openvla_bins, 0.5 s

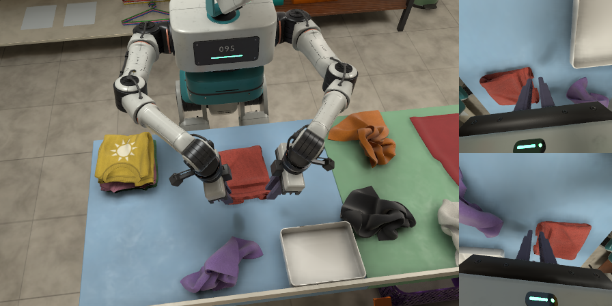R -6 122 1208, 25 45 86, -16 -85 50, 18. L 119 110 1218, -26 50 83, 9 87 -49, 18. Base. Camera 1115, -1 -60 -80

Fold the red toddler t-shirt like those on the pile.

128 127 128 128 128 128 51 129 126 127 126 128 128 41 128 128 128
